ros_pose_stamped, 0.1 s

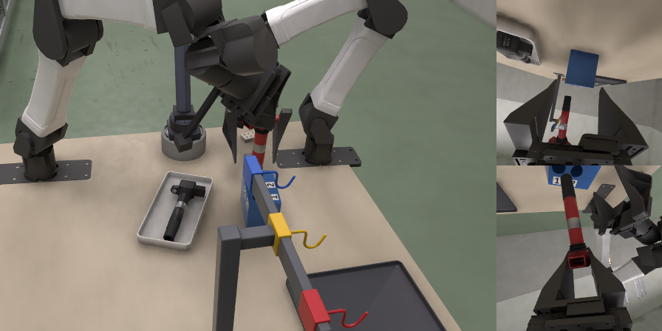R 269 105 236, -38 72 -58, -90 -44 4, 30. L 155 127 78, 81 -7 -58, 9 100 -1, 75. Camera 980 -92 685, -78 20 -59, 19 98 7
right_pose: {position: {x: 0.2689, y: 0.1050, z: 0.2355}, orientation: {x: -0.749, y: 0.479, z: 0.398, w: 0.226}}
right_gripper: {position: 0.0297}
left_pose: {position: {x: 0.1545, y: 0.1274, z: 0.0782}, orientation: {x: 0.037, y: 0.887, z: -0.022, w: 0.460}}
left_gripper: {position: 0.0750}

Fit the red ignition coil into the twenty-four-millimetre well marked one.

right_pose: {position: {x: 0.2669, y: 0.1044, z: 0.2300}, orientation: {x: -0.755, y: 0.471, z: 0.397, w: 0.227}}
right_gripper: {position: 0.0196}
left_pose: {position: {x: 0.1545, y: 0.1274, z: 0.0783}, orientation: {x: 0.037, y: 0.887, z: -0.022, w: 0.460}}
